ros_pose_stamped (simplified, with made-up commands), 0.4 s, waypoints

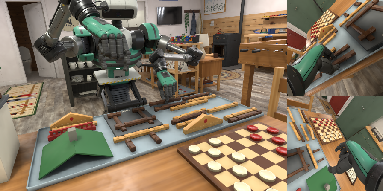R 697 -194 256, 0 0 -100, 82 57 0, 42, tips 15 8 125, 15 86 126, 6 44 74, -10 40 66, -22 39 59. L 491 83 32, 0 0 -100, -100 3 0, 5, tips 15 -32 124, 15 -61 125, 6 -44 71, -10 -40 63, -21 -40 56. Base. Camera 1216 -326 340, -88 36 -32, 40 91 -6
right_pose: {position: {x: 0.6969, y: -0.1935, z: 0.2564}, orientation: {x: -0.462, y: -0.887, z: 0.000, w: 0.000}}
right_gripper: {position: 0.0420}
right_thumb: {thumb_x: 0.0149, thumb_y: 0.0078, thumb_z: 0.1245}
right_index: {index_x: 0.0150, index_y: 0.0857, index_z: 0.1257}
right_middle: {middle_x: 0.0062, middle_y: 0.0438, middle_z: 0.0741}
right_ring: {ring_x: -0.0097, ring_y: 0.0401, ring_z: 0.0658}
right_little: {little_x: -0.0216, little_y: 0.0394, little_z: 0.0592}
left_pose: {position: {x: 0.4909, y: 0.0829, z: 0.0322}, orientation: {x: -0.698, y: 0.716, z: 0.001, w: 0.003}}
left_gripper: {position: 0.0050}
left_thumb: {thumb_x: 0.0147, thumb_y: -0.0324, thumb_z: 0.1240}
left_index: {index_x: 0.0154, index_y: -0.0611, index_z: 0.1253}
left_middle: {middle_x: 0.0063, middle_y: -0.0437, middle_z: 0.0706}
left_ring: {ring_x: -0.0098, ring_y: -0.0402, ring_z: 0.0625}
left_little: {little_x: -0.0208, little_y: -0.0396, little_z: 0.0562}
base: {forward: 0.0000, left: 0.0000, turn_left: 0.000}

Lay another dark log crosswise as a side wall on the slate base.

right_pose: {position: {x: 0.6969, y: -0.1938, z: 0.2563}, orientation: {x: -0.462, y: -0.887, z: -0.001, w: 0.000}}
right_gripper: {position: 0.0419}
right_thumb: {thumb_x: 0.0148, thumb_y: 0.0081, thumb_z: 0.1245}
right_index: {index_x: 0.0143, index_y: 0.0857, index_z: 0.1256}
right_middle: {middle_x: 0.0062, middle_y: 0.0438, middle_z: 0.0736}
right_ring: {ring_x: -0.0097, ring_y: 0.0400, ring_z: 0.0654}
right_little: {little_x: -0.0213, little_y: 0.0393, little_z: 0.0586}
left_pose: {position: {x: 0.5089, y: 0.0260, z: 0.0644}, orientation: {x: -0.566, y: 0.824, z: -0.001, w: -0.001}}
left_gripper: {position: 0.0000}
left_thumb: {thumb_x: 0.0155, thumb_y: -0.0403, thumb_z: 0.1220}
left_index: {index_x: 0.0164, index_y: -0.0535, index_z: 0.1233}
left_middle: {middle_x: 0.0064, middle_y: -0.0438, middle_z: 0.0662}
left_ring: {ring_x: -0.0098, ring_y: -0.0407, ring_z: 0.0583}
left_little: {little_x: -0.0210, little_y: -0.0403, little_z: 0.0531}
base: {forward: 0.0001, left: -0.0001, turn_left: 0.000}
